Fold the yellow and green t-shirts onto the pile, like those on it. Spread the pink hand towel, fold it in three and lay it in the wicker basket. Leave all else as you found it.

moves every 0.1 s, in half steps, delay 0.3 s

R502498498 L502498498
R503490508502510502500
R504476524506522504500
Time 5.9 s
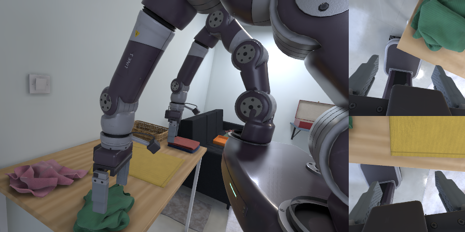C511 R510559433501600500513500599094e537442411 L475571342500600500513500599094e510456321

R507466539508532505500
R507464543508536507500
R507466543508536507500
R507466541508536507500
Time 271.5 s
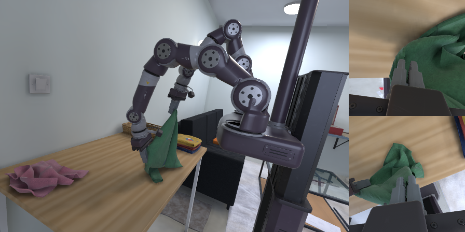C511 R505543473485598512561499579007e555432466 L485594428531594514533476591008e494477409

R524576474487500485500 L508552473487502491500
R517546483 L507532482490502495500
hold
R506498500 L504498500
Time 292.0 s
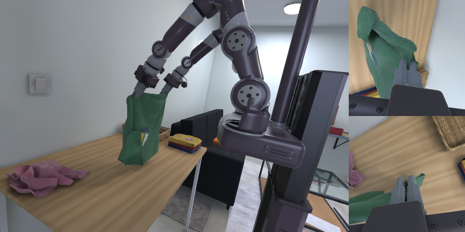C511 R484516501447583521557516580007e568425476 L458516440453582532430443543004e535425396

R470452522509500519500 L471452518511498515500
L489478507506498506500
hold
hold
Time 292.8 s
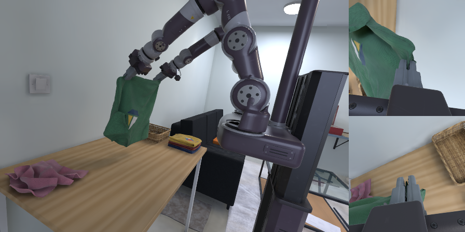C511 R473501508432567529554519582007e570425476 L447501447438567541441426533004e535425396

hold
hold
hold
hold
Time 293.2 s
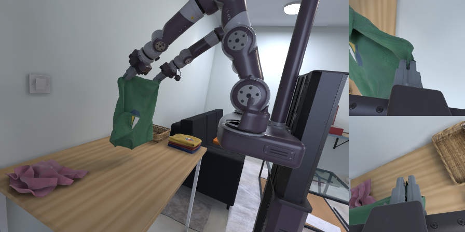C511 R473501508432567529554519582007e570425476 L447501447438567541441426533004e535425396

hold
hold
hold
hold
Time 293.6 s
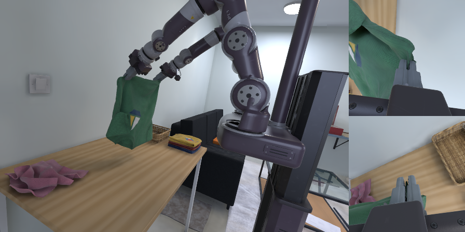C511 R473501508432567529554519582007e570425476 L447501447438567541441426533004e535425396

hold
hold
hold
hold
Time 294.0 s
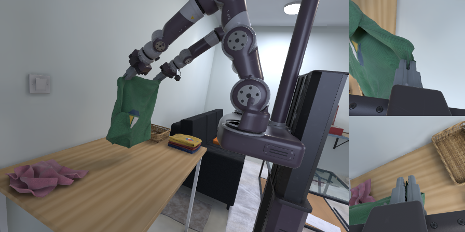C511 R473501508432567529554519582007e570425476 L447501447439567541441426533004e535425396

hold
hold
hold
hold
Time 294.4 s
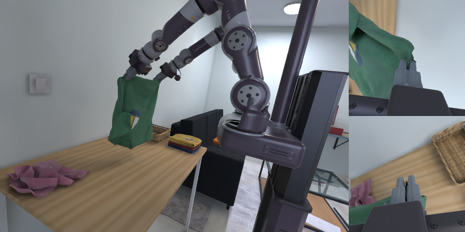C511 R473501508432567529554519582007e570425476 L447501447439567541441426533004e535425396

hold
hold
hold
hold
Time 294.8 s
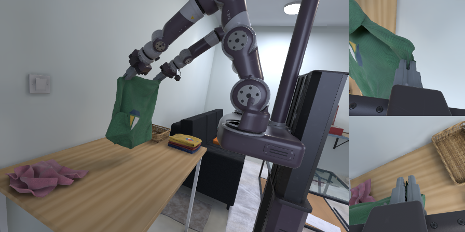C511 R473501508432567529554519582007e570425476 L447501447439567541441426533004e535425396

hold
hold
hold
hold
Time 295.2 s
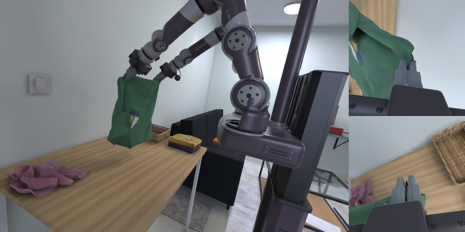C511 R473501508432567529554519582007e570425476 L447501447439567541441426533004e535425396

hold
hold
hold
hold
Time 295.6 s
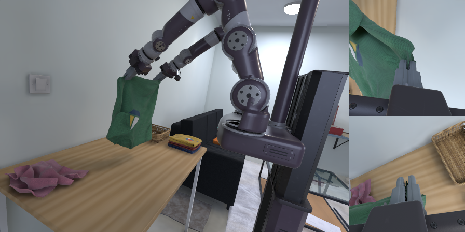C511 R473501508432567529554519582007e570425476 L447501447439567541441426533004e535425396

hold
hold
hold
hold
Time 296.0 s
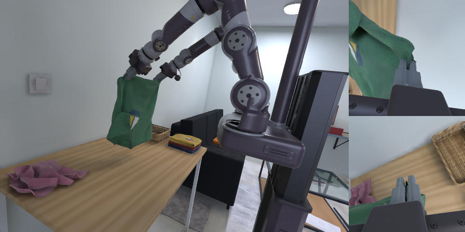C511 R473501508432567529554519582007e570425476 L447501447439567541441426533004e535425396

hold
hold
hold
hold
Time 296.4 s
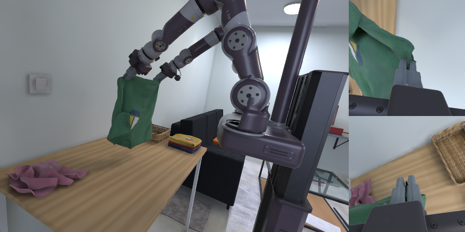C511 R473501508432567529554519582007e570425476 L447501447439567541441426533004e535425396

hold
R485496507 L485506511493510508500
R467494516502500502500 L470516522485520515500
R456496521502500504500 L460522529479524519500
R456494521502500504500 L460520531479524519500
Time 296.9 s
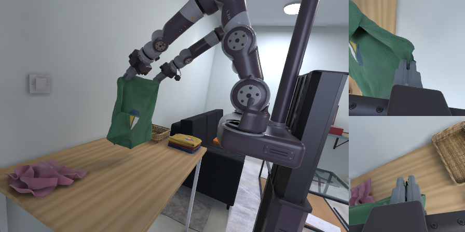C511 R472500509432567529554519582007e569425476 L446501448438567541443426536004e534425397

R458490521502500504500 L462518529481524519500
R461488519502500504500 L464516527481524519500
R463490519502500504500 L464518527481524519500
R461492519502500506500 L462520527481524519500
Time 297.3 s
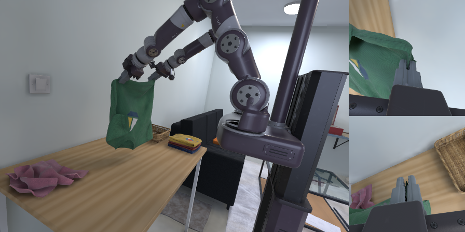C511 R462500513430565530553519582007e562429479 L437507454438567541459427556004e526430402

R458492521504500506500 L460520527481524519500
R459492519 L460520529480524521500
R461492517504500506500 L464522529480522523500
R463494517503500508500 L466524528480522523500
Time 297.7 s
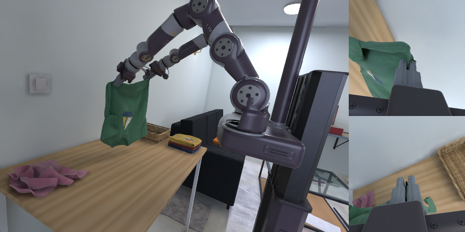C511 R454499517428563531553520583007e556433481 L429512459437565543479433571004e518437406

R463496515503500510500e481514507 L466526528482522525500e475556518
R463496515503500510500 L468530528482522525500
R463498515505500510500 L470530526482522525500
R463496515505500510500 L468530528482522525500
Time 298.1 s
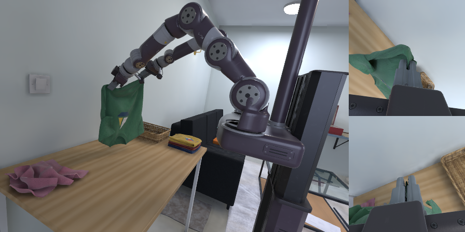C511 R446498521426559532552520583007e551436483 L422517464436563543497442581004e513443410

R463496515503500510500 L468532528482522525500
R463496517503500510500 L468532528480520525500
R465496518505500510500 L468530528480520525500
R467496516505500508500 L470528526482520523500
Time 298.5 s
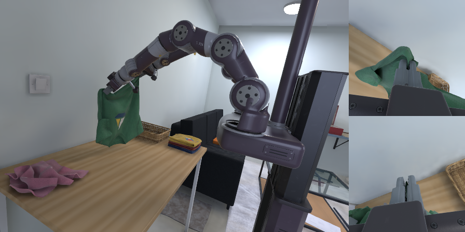C511 R437498524422553534551522583007e544443485 L414525471432557546522456587004e508459414

R481498509502500506500 L483516515489514515500
hold
R504494498
hold
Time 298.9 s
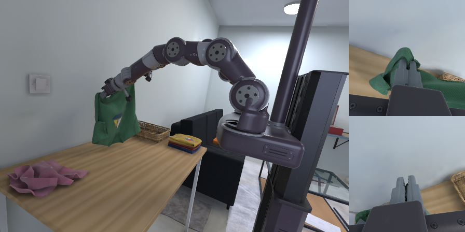C511 R429499528419548535550522584007e540449487 L407531476430553548538471588004e504471416

hold
hold
hold
R506500496 L502500498
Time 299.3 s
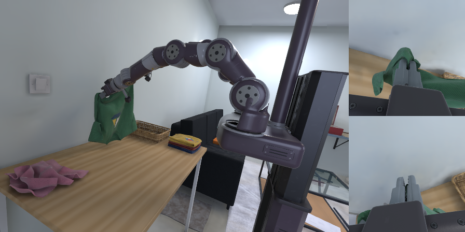C511 R430498528419547535549523584007e540449487 L408530476430553548539471588004e504471416

hold
hold
hold
hold
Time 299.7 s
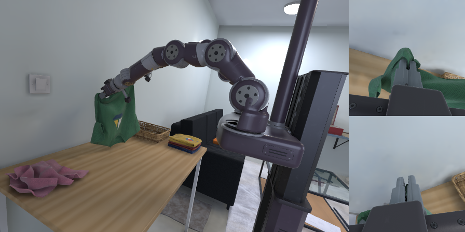C511 R430498528419547535549523584007e540449487 L407531476430553548539471588004e504471416

hold
hold
hold
hold
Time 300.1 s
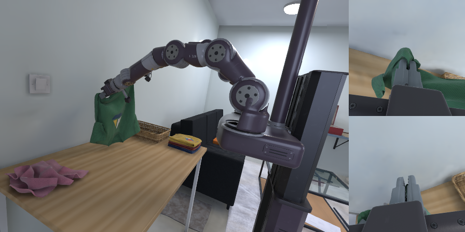C511 R430498528419547535549523584007e540449487 L407531476430553548539471588004e504471416

hold
hold
hold
hold
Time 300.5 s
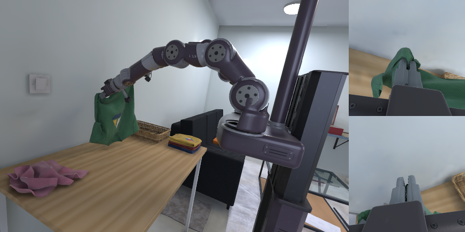C511 R430498528419547535549523584007e540449487 L407531476430553548539471588004e504471416

hold
hold
hold
hold
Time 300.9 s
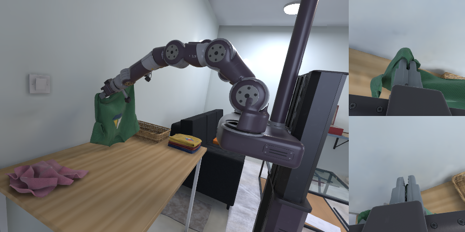C511 R430498528419547535549523584007e540449487 L407531476430553548539471588004e504471416

hold
hold
hold
hold
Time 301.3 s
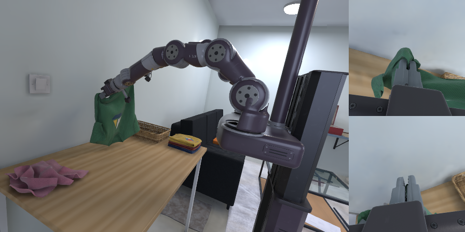C511 R430498528419547535549523584007e540449487 L407531476430553548539471588004e504471416

hold
hold
hold
hold
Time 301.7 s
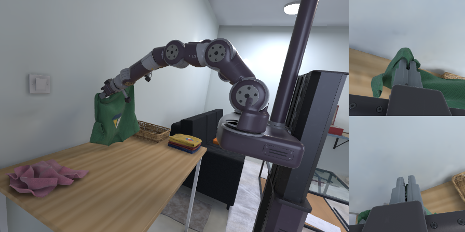C511 R430498528419547535549523584007e540449487 L407531476430553548539471588004e504471416

hold
hold
hold
hold
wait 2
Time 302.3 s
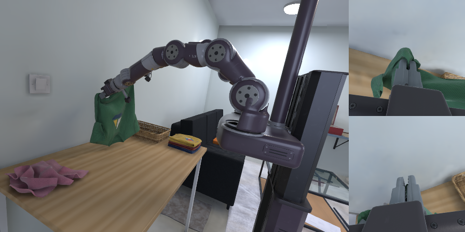C511 R430498528419547535549523584007e540449487 L407531476430553548539471588004e504471416

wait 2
R506520498498500496500 L504520498496498494500
R508542499497500490500 L508542497495498486500
R508554499495500486500 L510554497493498481500
R508552499495500486500 L510548497493498483500
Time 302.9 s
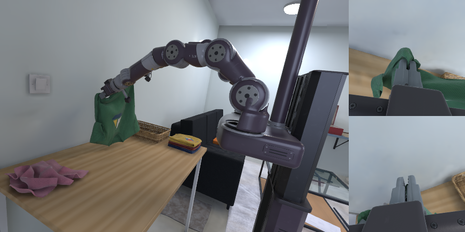C511 R430498528419548535550523584007e539449487 L407531476430553548539471588004e503471417

R508546497495500488500 L512544497495496486500
R508542497495500488500e486522505 L510538497495496486500e489526509
R514542495495500488500 L512540495493496485500
R533552484493500483500 L527554482491494481500
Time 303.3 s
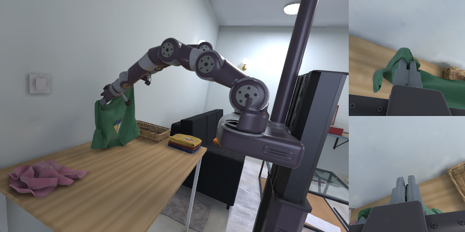C511 R430509528424556533552521583007e537452488 L409542476437563545533470589004e498470420

R550548478491500481500 L538548479491494481500
R560554472491500479500 L550556476489496479500
R562556472491500479500 L550556476489496479500
R560556474489500479500 L550558478491494479500
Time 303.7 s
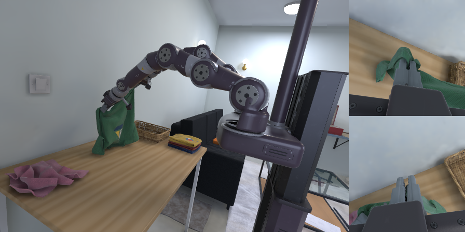C511 R434519526431565531554519582007e536453488 L412552475443572540527471592004e498474421

R560556474490500477500 L548560477491494479500
R560556474492500477500 L548560477491494479500
R562556472492500477500 L550558478491496479500
R566556471489500479500 L552554476489494479500
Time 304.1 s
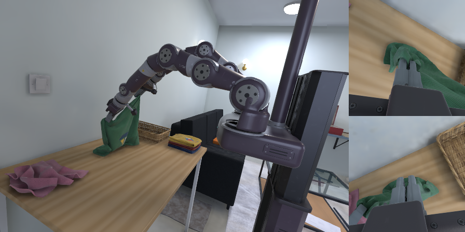C511 R445529522439575526556517581007e538451487 L421562471452581534520473594004e498475422

R568558471489500479500 L554552476489492481500
R568558471492500477500 L552552476489492481500
R568558471492500477500 L552552476489492481500
R568558471490500477500 L552552476487492481500
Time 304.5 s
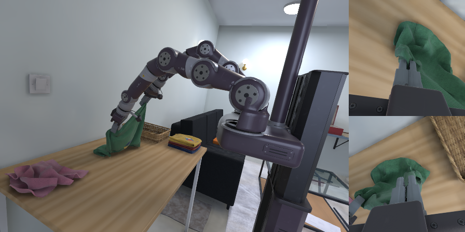C511 R459543515453586520559513580007e539450487 L433576466465590526511477597004e498478424

R568558471489500479500 L554552476487492481500
R568558471491500479500 L554552476489492481500
R568558469491500479500 L554548476489492481500
R568558469492500477500 L550536478491494483500
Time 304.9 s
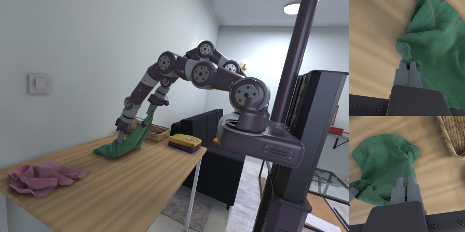C511 R473555510467593514560509579007e538451487 L444588461477596517503484599004e498482425

R568558471489500479500 L544522479493494487500
R568558471489500479500 L541516481493494491500
R568558471491500479500 L543516481493494491500
R570558471491498479500 L543516481493494491500
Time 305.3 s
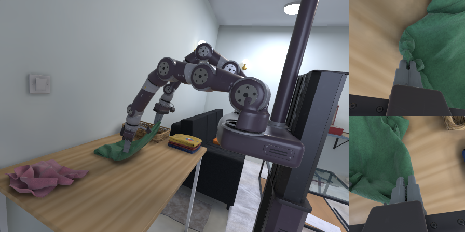C511 R487568504482598509562505579007e536455487 L454597457488599509496490599004e498486427

R568558471491498479500 L543516481493494489500
R568558471491500479500 L541516481493494489500
R566558471491500481500 L544516479493494489500
R568560471491500481500 L546510479493496491500
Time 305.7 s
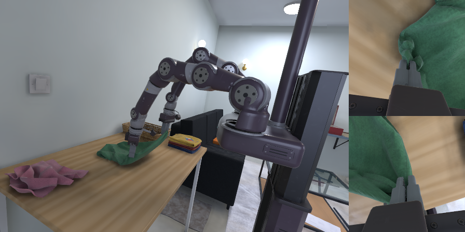C511 R501581498496600502561501579007e533462487 L463600453494600504491495599004e499486428

R570562471493500483500 L548504479494498494500
R572564469493500483500 L548502479494500496500
R572564469493500483500 L548502477494500496500
R570564469493500485500 L546502477494500496500
